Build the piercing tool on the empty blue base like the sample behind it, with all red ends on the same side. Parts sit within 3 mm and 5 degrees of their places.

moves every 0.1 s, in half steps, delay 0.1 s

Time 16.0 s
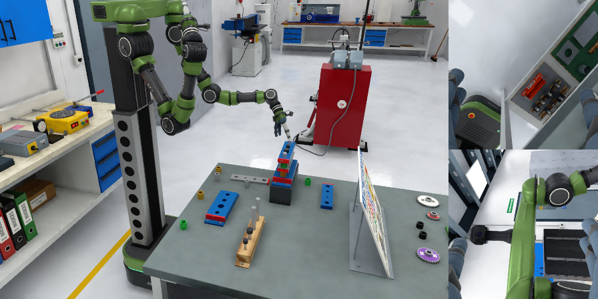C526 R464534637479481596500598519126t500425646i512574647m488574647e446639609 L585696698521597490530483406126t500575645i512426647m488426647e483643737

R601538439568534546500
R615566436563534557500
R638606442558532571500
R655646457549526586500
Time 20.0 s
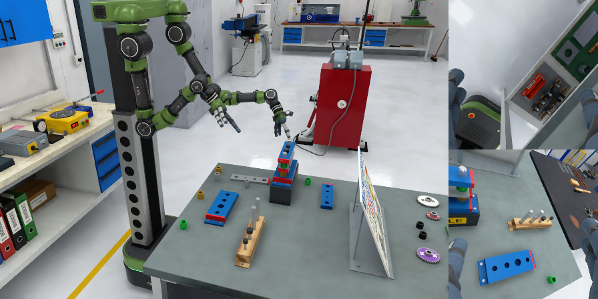C526 R510641599548557433456450425126t500425646i512574647m488574647e410654639 L585696698521597490530483406126t500575645i512426647m488426647e483643737

R505528554538480503500
R500522552536482503500
R498518550532482501500
R496514547530484501500
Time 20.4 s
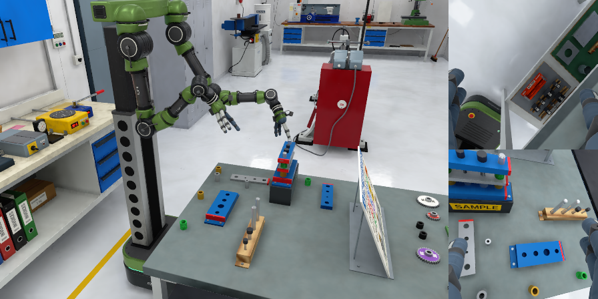C526 R511646608553571454467468411126t500425646i512574647m488574647e410654638 L585696698521597490530483406126t500575645i512426647m488426647e483643737

R496510543528484502500
R493506539526486502500
R493504537522486502500
R493502533520488502500
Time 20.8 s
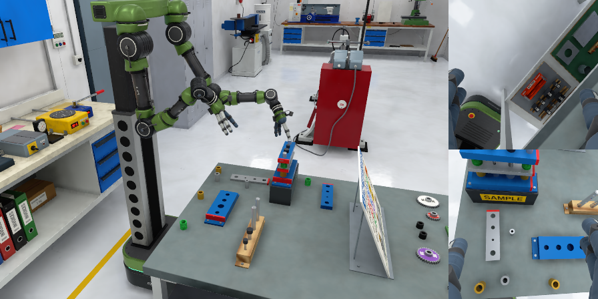C526 R511649617556578472476483404126t500425646i512574647m488574647e410654638 L585696698521597490530483406126t500575645i512426647m488426647e483643737

R494502529518490500500
R494500525516492501500
R494500521512492501500
R493498517510494501500
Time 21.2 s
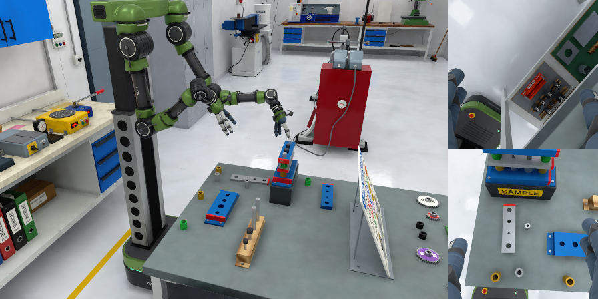C526 R510649622557581485482494402126t500425646i512574647m488574647e410654638 L585696698521597490530483406126t500575645i512426647m488426647e483643737

R495498512508494499500
R495498508506496499500
R497498506
hold
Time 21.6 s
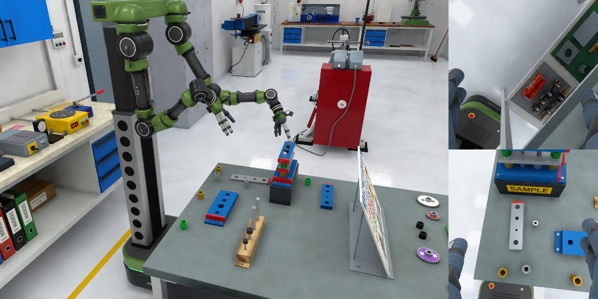C526 R509649625557582491486499401126t500425646i512574647m488574647e410654638 L585696698521597490530483406126t500575645i512426647m488426647e483643737

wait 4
R496498500
hold
hold
R496498500
hold
hold
R498502500t500501500i500499500m500499500
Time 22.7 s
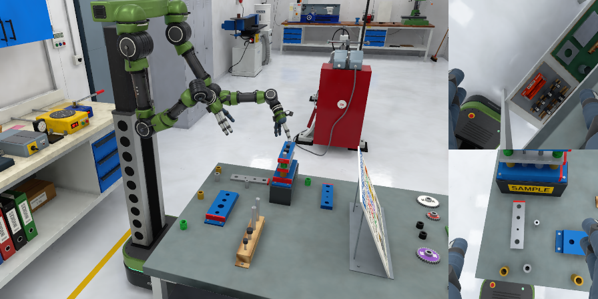C526 R509649625557582492486500401126t500425646i512574647m488574647e410654638 L585696698521597490530483406126t500575645i512426647m488426647e483643737

R508522495503500508500t500509500i500491500m500491500
R519548488505502516500t500512500i500488500m500488500
R532578479508502525500t500511500i500489500m500489500
R542602472509502533500t500511499i500490499m500490499
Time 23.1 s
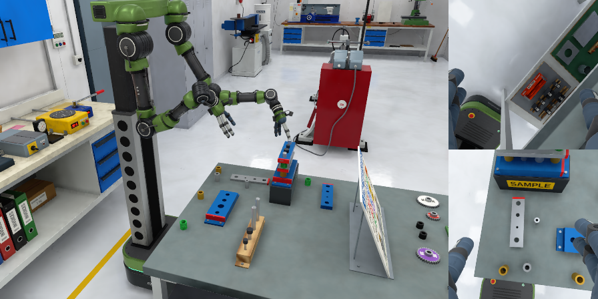C526 R511654624552585493485501401112t500434646i512564647m488564647e411654637 L585696698522597490530483406126t500575645i512426647m488426647e483643737

R547614468510502541500t500511500i500489500m500489500
R549618468510502543500t500511500i500489500m500489500
R549620468508502546500t500512500i500488500m500488500
R547620468506502544500t500511500i500489500m500489500
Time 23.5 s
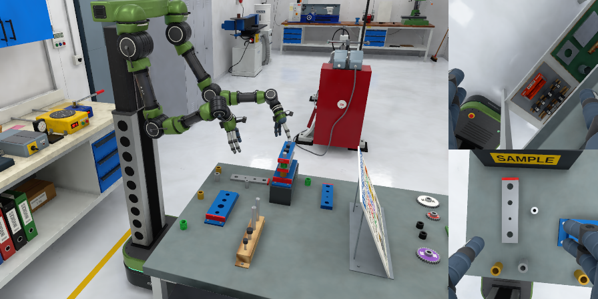C526 R519674618530595498484503401088t500447646i512552647m488552647e422652633 L585696698522597490530483406126t500575645i512426647m488426647e483643737

R544618470504504542500t500511500i500489500m500489500
R538614473503504536500t500512500i500488500m500488500
R528596478502506528500t500512500i500488500m500488500
R519572482502504518500t500512500i500488500m500488500
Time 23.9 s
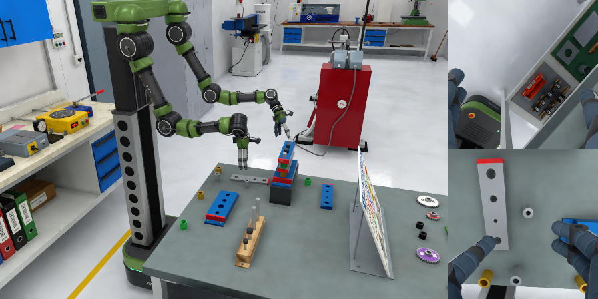C526 R526695613506600500482502402061t500461646i512538647m488538647e437647627 L585696698522597490530483406126t500575645i512426647m488426647e483643737

R509542489499504510500i500492500m500492500
Rt500513497i500490498m500490498
Rt500503500i500497500m500497500
Rt500511497i500491498m500491498
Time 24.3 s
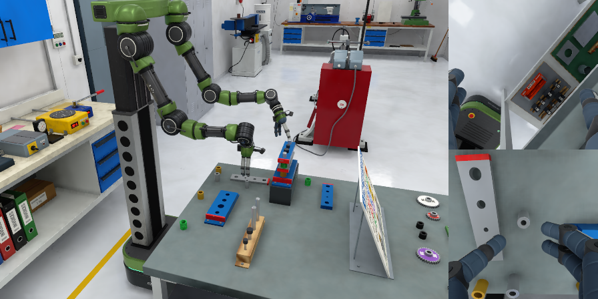C526 R528702611500600500479500402036t500474645i512527646m488527646e444644625 L585696698521597490530483406126t500575645i512426647m488426647e483643737

Rt500524491i500481494m500481494
Rt500505499i500496499m500496499
R500510500t500492503i500505502m500505502
R502526500
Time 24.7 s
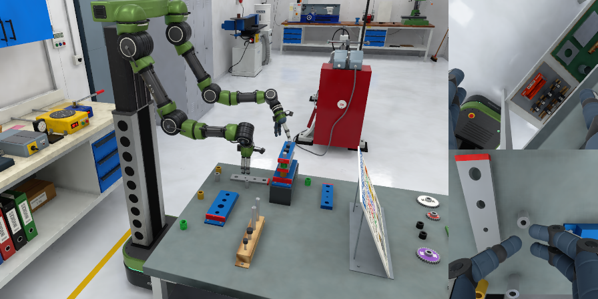C526 R528702611500600500479500402012t500487641i512516643m488516643e444645625 L585696698521597490530483406126t500575645i512426647m488426647e483643737

R502544502t500498502i500502502m500502502
R502558502t500514496i500489498m500489498
R500560502t500503499i500498499m500498499
R498554500t500516494i500486496m500486496
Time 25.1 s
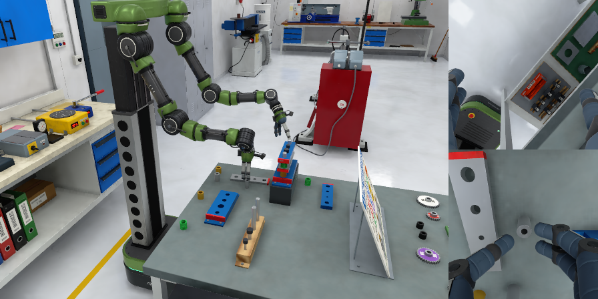C526 R529710612499600500479500402017t500484643i512518646m488518646e445644625 L585696698521597490530483406126t500575645i512426647m488426647e483643737

R498538500t500494502i500502501m500502501
Rt500494503
Rt500491504i500506502m500504502
Rt500495502i500503501
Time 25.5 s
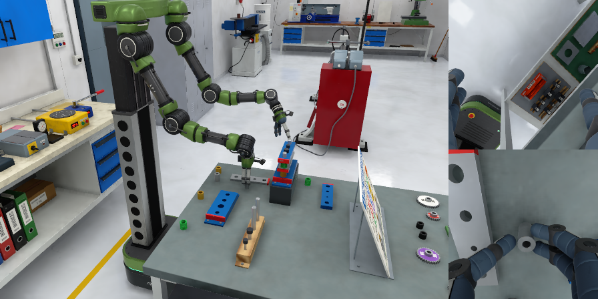C526 R529716612500600500479500402019t500481645i512518646m488518646e446643624 L585696698521597490530483406126t500575645i512426647m488426647e483643737

Rt500499500
hold
R498496502t500499500i500502500m500502500
R498480502t500498500
R498460500
R496444500
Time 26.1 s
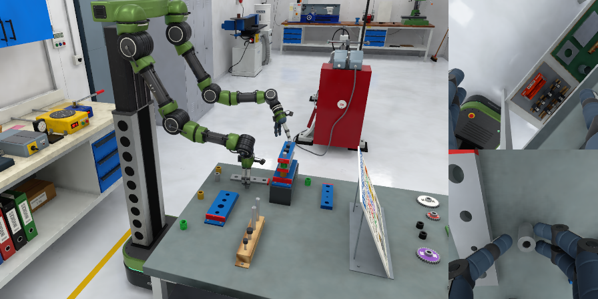C526 R529716612500600500479500402025t500478646i512521646m488521647e446643625 L585696698521597490530483406126t500575645i512426647m488426647e483643737

R496436500t500496500i500504500m500504500
R498440498
R498448496
R498468496
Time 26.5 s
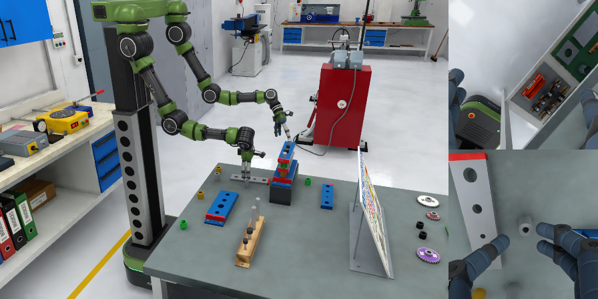C526 R529706612500600500479500402032t500475646i512524646m488524647e444644625 L585696698521597490530483406126t500575645i512426647m488426647e483643737

R498484498
hold
hold
hold
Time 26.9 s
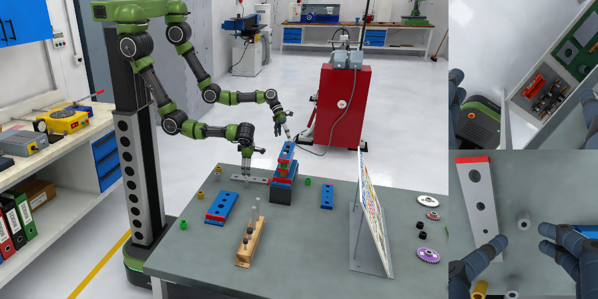C526 R529702611500600500479500402034t500474646i512525647m488525647e444644625 L585696698521597490530483406126t500575645i512426647m488426647e483643737

R496516502
R496536502t500505500i500496500m500495500
R496554502500498498500t500506500i500495500
R498562500m500495500
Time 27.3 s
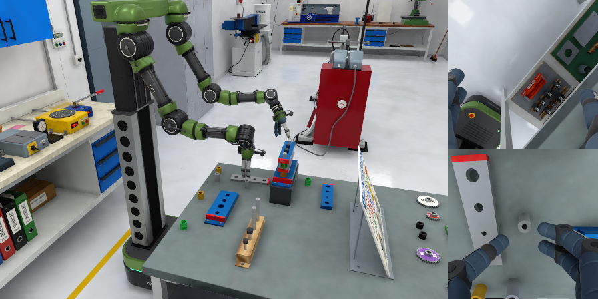C526 R529706611500600500479500402031t500476646i512524647m488523647e444644625 L585696698521597490530483406126t500575645i512426647m488426647e483643737

R498558500t500505498i500497499m500496499
R498546500t500512496i500491498m500490497
R498528500t500499500i500499500m500499500
Rt500497502m500502501
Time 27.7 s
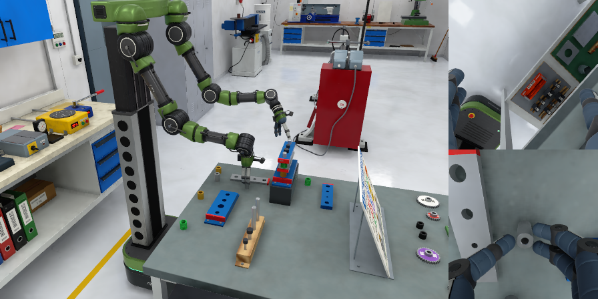C526 R529715611500600500480500402015t500485644i512517646m488516645e445644625 L585696698521597490530483406126t500575645i512426647m488426647e483643737

Rt500494502
hold
Rm500501500
hold
Rt500505500i500496500m500494500
Rm500495500
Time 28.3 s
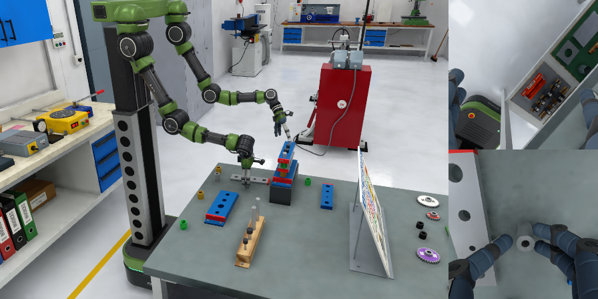C526 R529716611501600500480500402023t500479646i512519646m488519647e445644624 L585696698521597490530483406126t500575645i512426647m488426647e483643737

Rt500505500i500496500m500495500
Rt500505500i500496500m500494500
Rt500505500i500496500m500494500
Rt500501500i500495500m500499500
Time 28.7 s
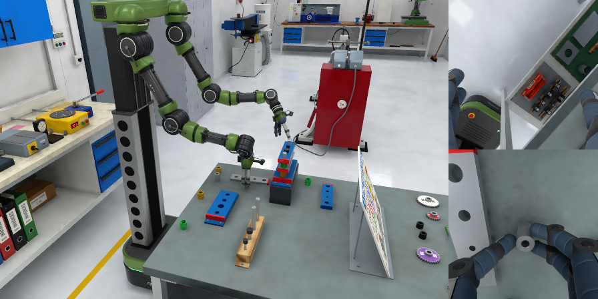C526 R529716611501600500480500402014t500484646i512515646m488514647e445644624 L585696698521597490530483406126t500575645i512426647m488426647e483643737

Rt500507497i500496498m500495497
Rt500514493i500491496m500490495
Rt500517492i500489495m500487495
Rt500515493m500488495
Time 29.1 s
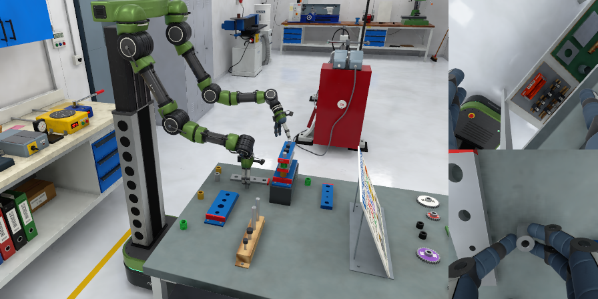C526 R529716611501600500480500402009t500487645i512513646m488512646e445644624 L585696698521597490530483406126t500575645i512426647m488426647e483643737

R498488502i500488496m500487495
R498472502t500515493i500488495
R494456497500502500500m500486494
R485448487500504500500
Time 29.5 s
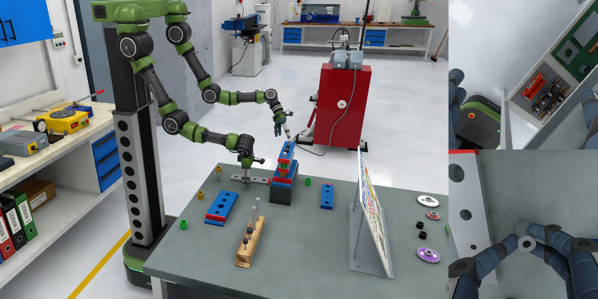C526 R529715611501600500480500402008t500488644i512513646m488512646e445644625 L585696698521597490530483406126t500575645i512426647m488426647e483643737

R473448470498508498500
R458450455496512496500t500516493i500487495m500485494
R445452438496516494500i500487494
R433452425493522493500
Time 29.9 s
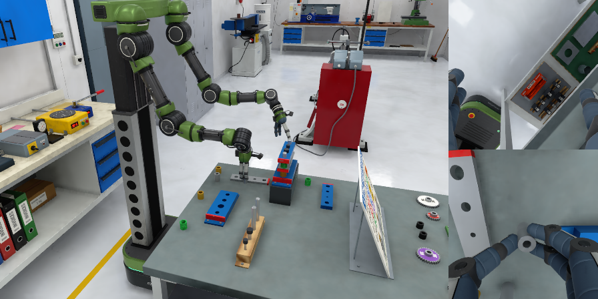C526 R525706607502600499476499403008t500488644i512513646m488512646e440646625 L585696698521597490530483406126t500575645i512426647m488426647e483643737

R427458416491526489500
R424468412489528485500
R424486412489528483500
R428508414488526481500
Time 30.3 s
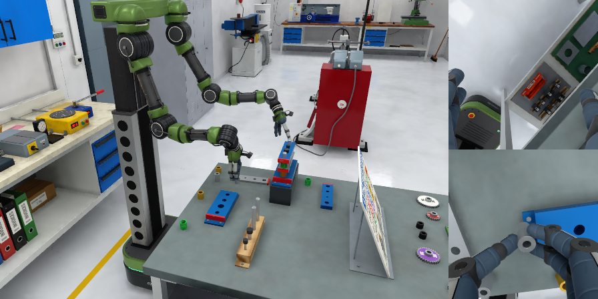C526 R514699593508600494463497407007t500488644i512513646m488512646e429650625 L585696698521597490530483406126t500575645i512426647m488426647e483643737

R435524423491522483500
R447532438493518489500
R460534455495512492500
R473534470496508494500
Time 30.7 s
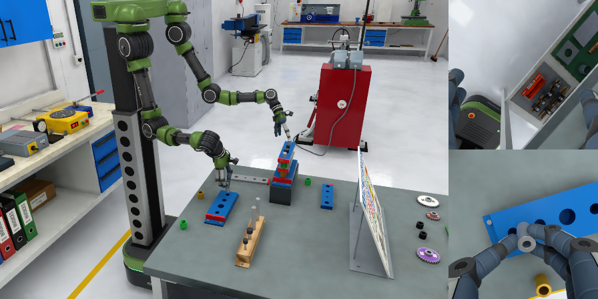C526 R503702579516598487450497414007t500488644i512513646m488512646e419652628 L585696698521597490530483406126t500575645i512426647m488426647e483643737

R485528483
hold
R496504498
hold
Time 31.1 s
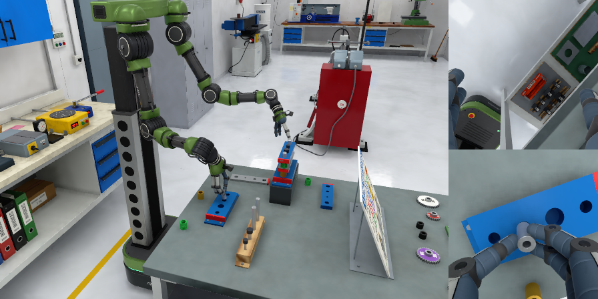C526 R500707575518597485447497415007t500488644i512513646m488512646e417652628 L585696698521597490530483406126t500575645i512426647m488426647e483643737

hold
R500500502496502504500
R500502504493504507500
R502506504
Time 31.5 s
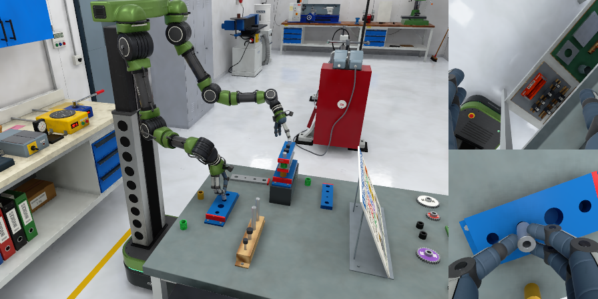C526 R500708575517597484446495416007t500488644i512513646m488512646e417652628 L585696698521597490530483406126t500575645i512426647m488426647e483643737

R498506502
R498506502
R496504502500500502500
R500502500507498511500
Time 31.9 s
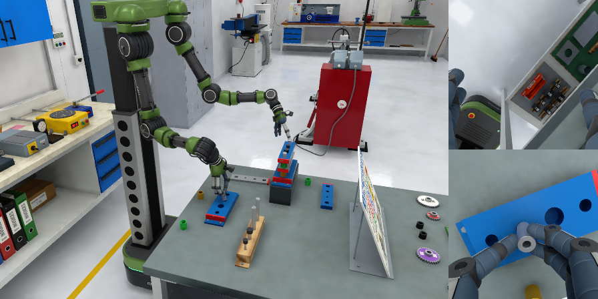C526 R500709575515597481445492417007t500488644i512513646m488512646e417652629 L585696698521597490530483406126t500575645i512426647m488426647e483643737

R506502496514498521500
R511502493518500529500
R513504493518500529500
R510504495514500521500
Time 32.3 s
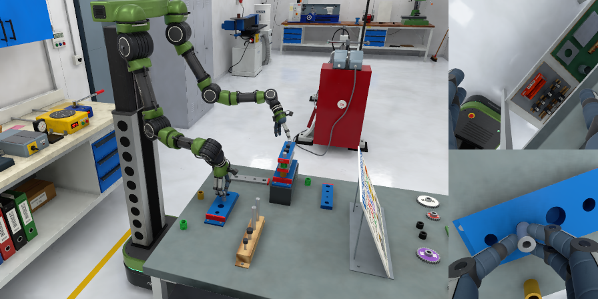C526 R501710575503599489447492416007t500488644i512513646m488512646e423651624 L585696698521597490530483406126t500575645i512426647m488426647e483643737

R504506498
R498506500
hold
Rt500515493m500484493
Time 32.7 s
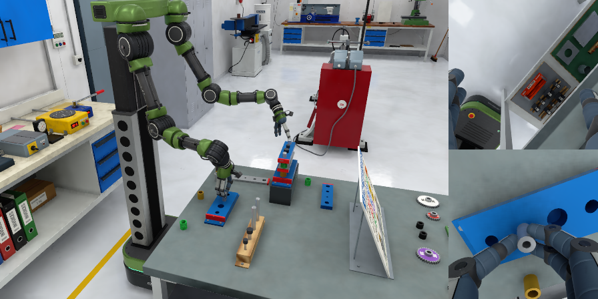C526 R502710574496600494447492415007t500488644i512513646m488512646e429648619 L585696698522597490530483406126t500575645i512426647m488426647e483643737

hold
hold
R498502500
Rt500512495i500490496m500488495
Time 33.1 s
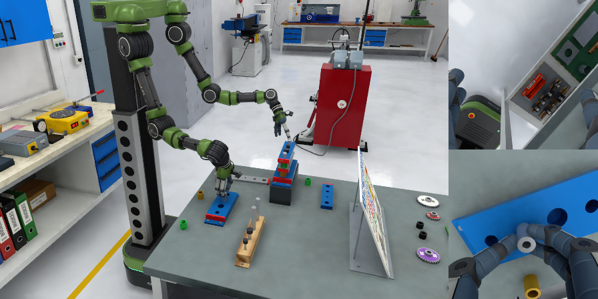C526 R502710574496600494448492415007t500488644i512512645m488512646e429648619 L585696698521597490530483406126t500575645i512426647m488426647e483643737

R498500500t500504499i500497499m500496499
Rt500499500i500501500m500501500
Rt500498500i500502500m500502500
Rt500497500i500503500m500503500
Rt500496500i500504500m500504500
Rt500494500i500506500m500506500
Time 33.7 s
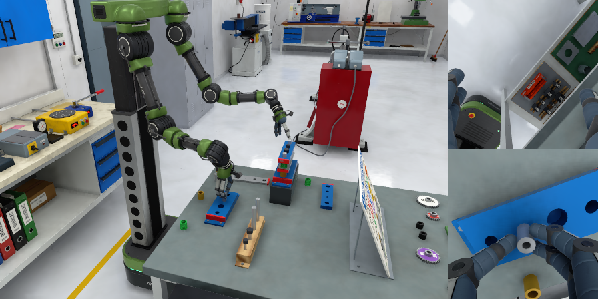C526 R502710574496600494448492415013t500484645i512515646m488515647e429649619 L585696698521597490530483406126t500575645i512426647m488426647e483643737

Ri500504501
Rt500497501
hold
hold
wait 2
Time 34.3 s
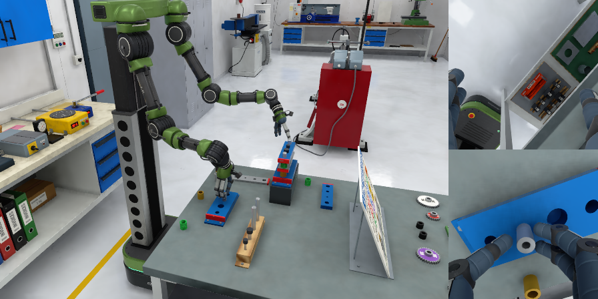C526 R502710574496600494447493415024t500479646i512520647m488520647e429649619 L585696698521597490530483406126t500575645i512426647m488426647e483643737

R498486502
R498472500
R494464497502500500500
R491466489504500498500
R486478481506500496500
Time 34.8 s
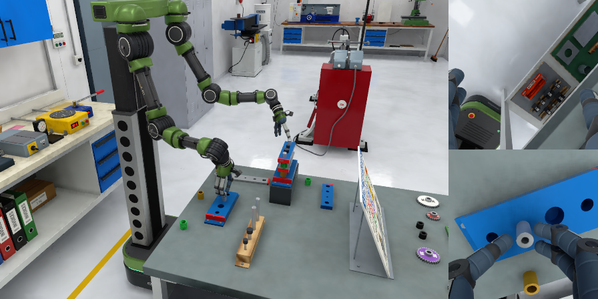C526 R502707574496600494448493415024t500479646i512520647m488520647e429649619 L585696698521597490530483406126t500575645i512426647m488426647e483643737

R484488475508500495500
R484496475508500495500
R488500479508500495500
R491508489
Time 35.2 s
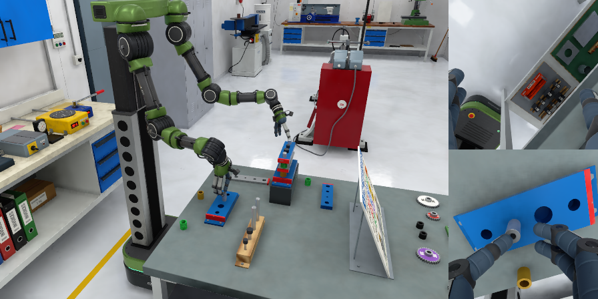C526 R500704570499600498447498415024t500479646i512520647m488520647e429648617 L585696698521597490530483406126t500575645i512426647m488426647e483643737

R496512494
R496518500
R494526502t500499500
R492534505
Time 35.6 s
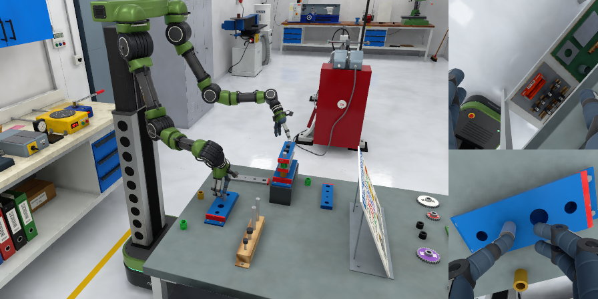C526 R499705569501600500447500415022t500481645i512520647m488520647e429648616 L585696698522597490530483406126t500575645i512426647m488426647e483643737

R492540505t500496501
R490546505t500493503
R488556505t500491504
R489560507t500489506
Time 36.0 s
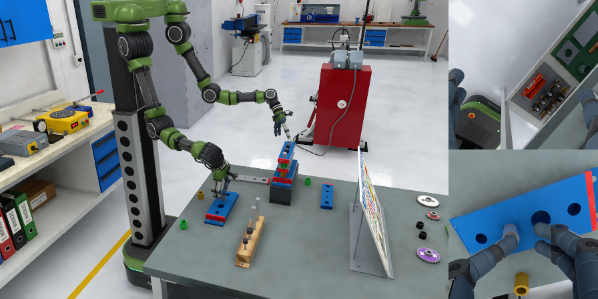C526 R499707569502600500447501415017t500486641i512520647m488520647e429647615 L585696699522597489530483406126t500575645i512426647m488426647e483643737

R489564509t500486507
R493546509t500485507
R489542507t500484507
R484542499t500483508
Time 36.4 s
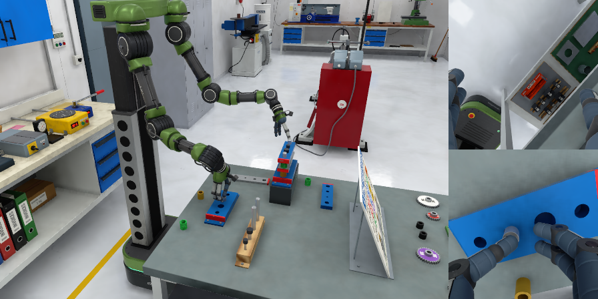C526 R499711570503600500447502415018t500485642i512520647m488520647e429648616 L585696699521597489530483406126t500575645i512426647m488426647e483643737

R481542494t500483507
R484542495t500482507
R488542501t500483506
R492532503
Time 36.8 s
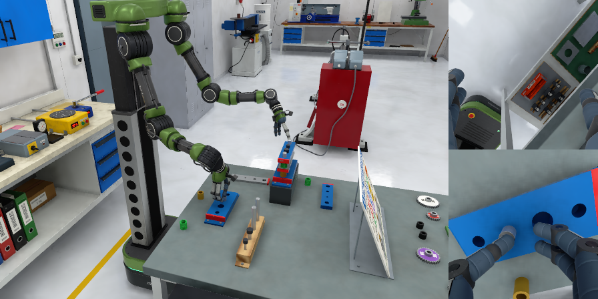C526 R499710569504600501447503415023t500480644i512520647m488520647e429647615 L585696699522597489530483406126t500575645i512426647m488426647e483643737

R494518502t500485506
R498500502
R500484504
R500482504t500488503
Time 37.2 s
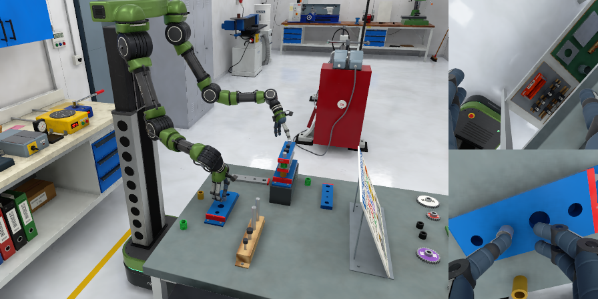C526 R498709568502600501447502415026t500477648i512520647m488520647e429648615 L585696698522597490530483406126t500575645i512426647m488426647e483643737

Rt500493501
Rt500507497
R496494504t500512496
Rt500511496
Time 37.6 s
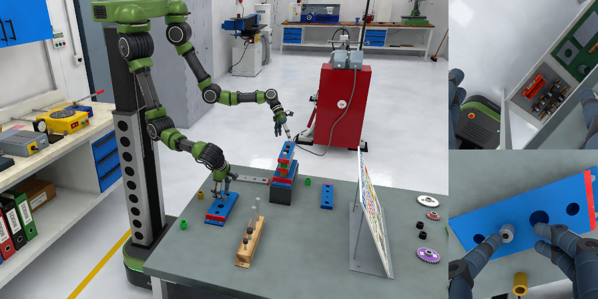C526 R499707569500600500447500415036t500467650i512520647m488520647e429648616 L586696698521597490530483406126t500575645i512426647m488426647e483643737

hold
R499492508t500501499i500502500m500502500
R498478520t500499499
R494470547500502500500t500493499i500508500m500507500
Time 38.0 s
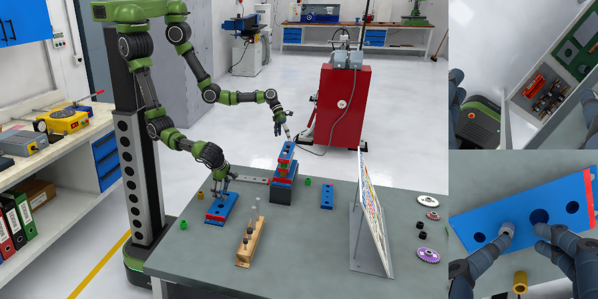C526 R499707569500600500447500415025t500478646i512520647m488520647e429648616 L585696698521597490530483406126t500575645i512426647m488426647e483643737

R491472579500504498500t500493500i500508500m500508500
R487480603500506498500t500494500
R484488618500506498500
R484492624500506498500
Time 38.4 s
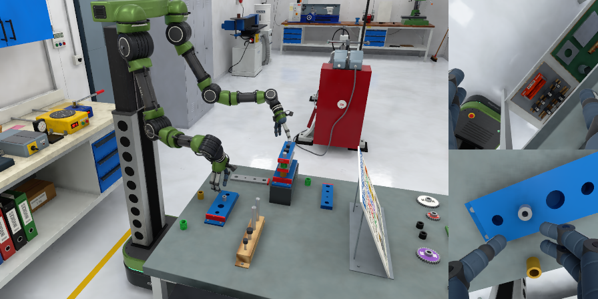C526 R498702580501600500446500416039t500471646i512528647m488528647e423651623 L585696698521597490530483406126t500575645i512426647m488426647e483643737

R485496626502506498500
R487498626502508498500
R487500626500510498500
R486500624500514500500
